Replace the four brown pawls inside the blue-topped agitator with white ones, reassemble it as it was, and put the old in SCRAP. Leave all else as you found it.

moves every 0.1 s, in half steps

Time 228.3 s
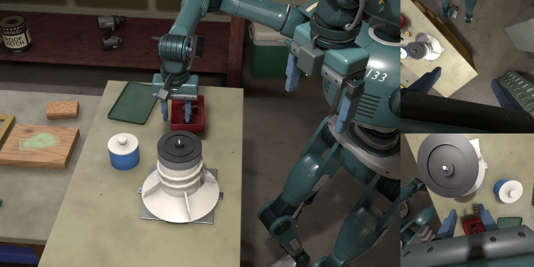C543 R486703482500600500400500496046e507649554 L549620395500600501552501415110e612601414

R491564584500408500500
R490570581500406500500
R492576572500414500500
R492586562502424501500
R495592546502446501500e512530534
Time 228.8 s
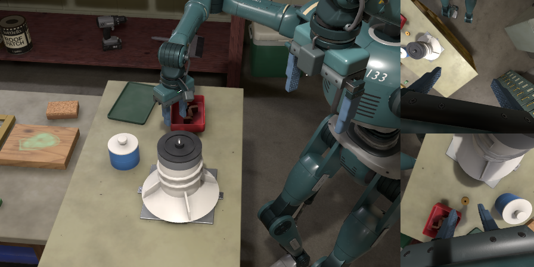C543 R484722502500600500431500427046e511660571 L549620395500600501552501415110e612601414

R497598530500474500500e505528516
R498588516e501526506
R498566509e498520499
R499538502
hold
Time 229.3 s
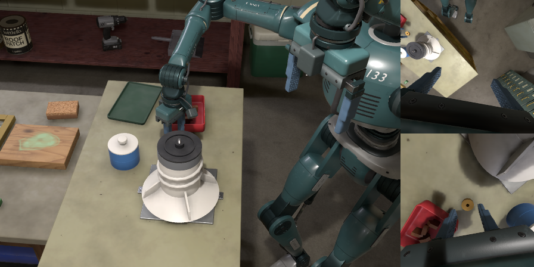C543 R484741506500600500440500420046e511665573 L549620395500600501552501415110e612601414

R501502498
hold
hold
R500516500
R498532499
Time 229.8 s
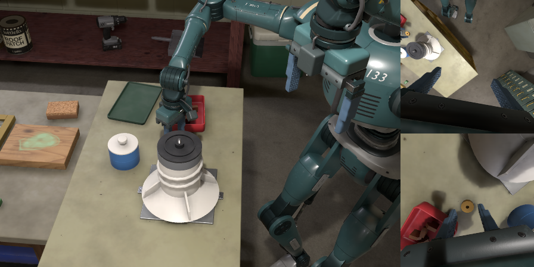C543 R484744506500600500440500420046e511666572 L549620395500600501552501415110e612601414

R498540499
R498534499
R500520500
hold
hold
R500498500500500500460
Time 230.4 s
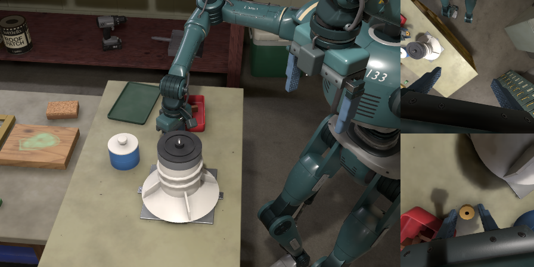C543 R484749506500600500440500420046e510668571 L549620395500600501552501415110e612601414

R500500500500500500460
R500500500500500500460
R500500500500500500463
hold
hold
R500496500
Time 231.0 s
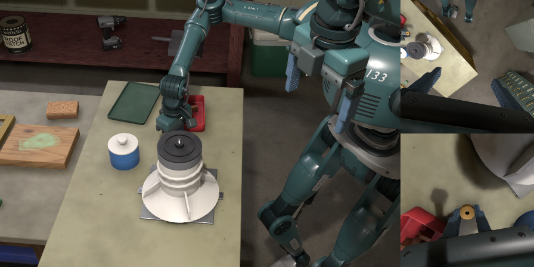C543 R484749506500600500440500420030e510668571 L549620395500600501552501415110e612601414

R500480500
R500456500
R502426491500494500500
R505402481500484500500
R504388462500456500500
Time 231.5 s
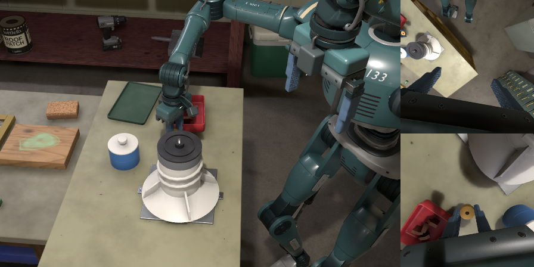C543 R484735504500600500444500417030e511664572 L549620395500600501552501415110e612601414

R506386446500426500500e488456463
R506390436500412500500e487450452
R508392431500410500500
R509400429500408500500
R510408425500406500500
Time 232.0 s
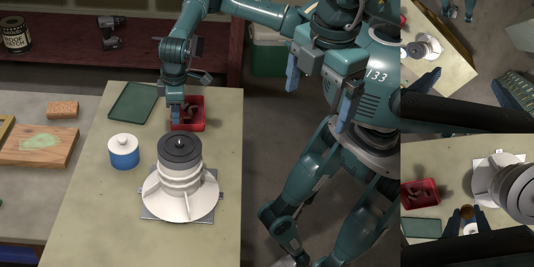C543 R486707488499600500515500401030e507653559 L549620395500600501552501415110e612601414

R510422415500408500500
R509440406500414500500
R510464399500420500500
R511486400498426499500e502490403
R508506428497448500500
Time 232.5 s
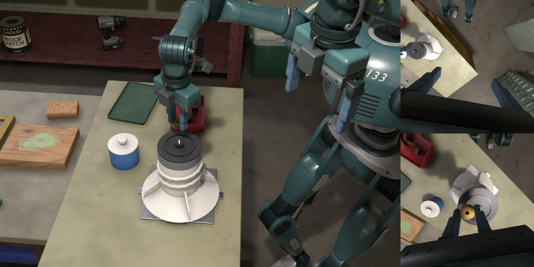C543 R488693464500600501579500439030e506648535 L549620395500600501552501415110e612601414

R505514458499470502500
R499512484499488502500
hold
hold
R502500501
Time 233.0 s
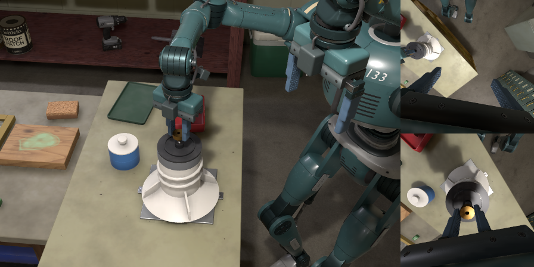C543 R489695458499600500587500450030e507648530 L549620395500600501552501415110e612601414

R502502501500498500500
R500504500500490500500
R500506500500480500500
R500508500500480500500
R502510501500486500500
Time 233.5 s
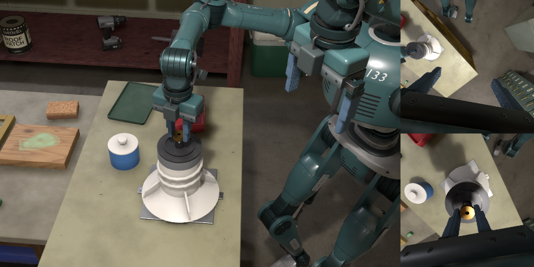C543 R489696458499600500592501460030e506649530 L549620395500600501552501415110e612601414

R500512500
R500512500500498500500
R500508500
hold
hold
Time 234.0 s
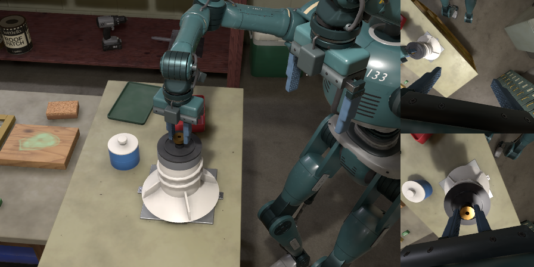C543 R489698458499600500593501463030e506650530 L549620395500600501552501415110e612601414

R500504500500546500500
R500504500501594498500
R500504500501616498500
R500504500501618498500e503488500
R500504500500616500500
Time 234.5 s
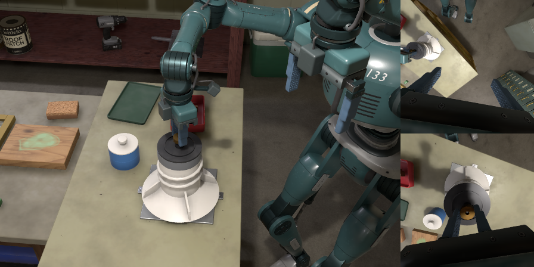C543 R489698458500600500535500406030e506649530 L549620395500600501552501415110e612601414

R499504502501618498500
R499504502501618498500
R499504502503618500500
R499504502503618500500e506484499
R499504502503618500500
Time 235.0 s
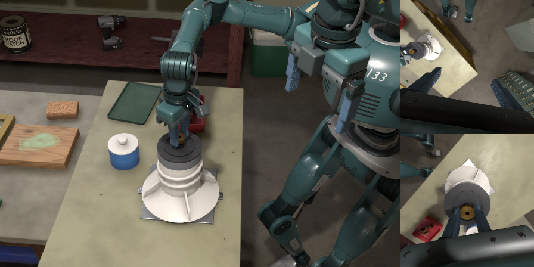C543 R489698458500600500437500423029e507646530 L549620395500600501552501415110e612601414

R499504502503618500500
R499504502501620498500
R499504502501618498500
R500504503503618500500
R500504503503616500500e507482498
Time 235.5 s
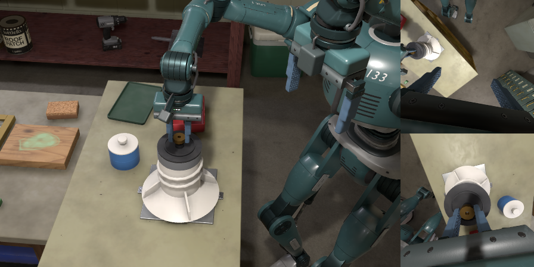C543 R489698458499600500401499516029e508643530 L549620395500600501552501415110e612601414

R500504503501618498500
R502502501501618498500
R502502501501618498500
R502502501501616498500
R502502501501616498500e508482496
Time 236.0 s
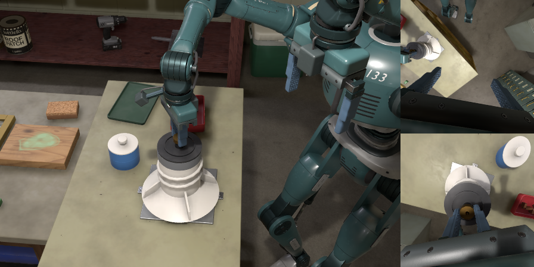C543 R489699458499600500465500594029e510639530 L549620395500600501552501415110e612601414

R500502500501616498500
R500502500501618498500
R500502500500618500500
R500502500501616498500
R500502500501616498500e512478491
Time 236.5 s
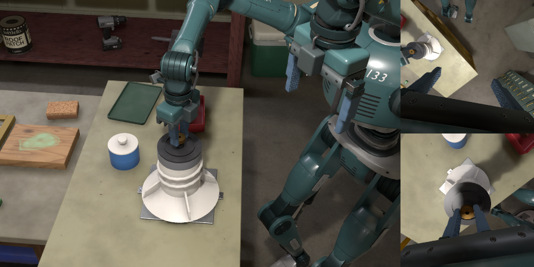C543 R489699458499600500564501576028e512634529 L549620395500600501552501415110e612601414

R500502500501614498500
R500502500501616498500
R500502500501610498500
R500502500501570498500
hold
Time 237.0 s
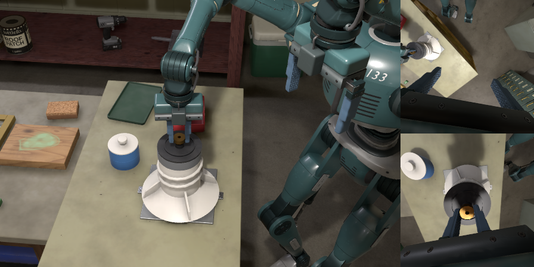C543 R489699458499600500600501504028e515629527 L549620395500600501552501415110e612601414

hold
hold
R500502500501500498511
hold
hold
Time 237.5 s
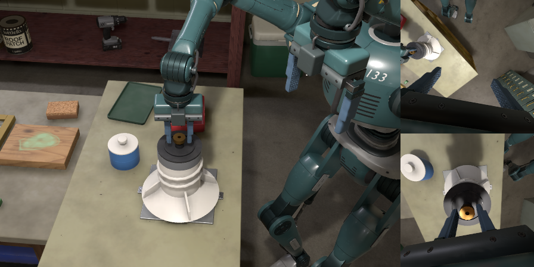C543 R489699458500600501600500503039e515630526 L549620395500600501552501415110e612601414

hold
R500500500498474499500
R500500500498432499500
R499500502499398502500
R500500500499386502500
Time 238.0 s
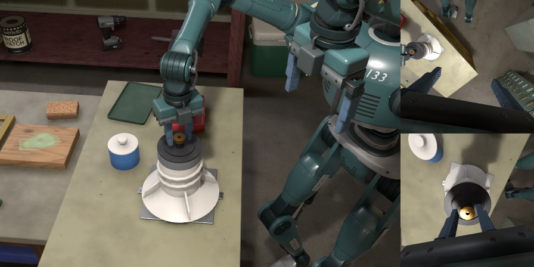C543 R489699458499600500585501552039e513632528 L549620395500600501552501415110e612601414

R502500501500386500500e492514504
R500500500500386500500
R500500500499386502500
R500502500500386500500
R500500500500384500500
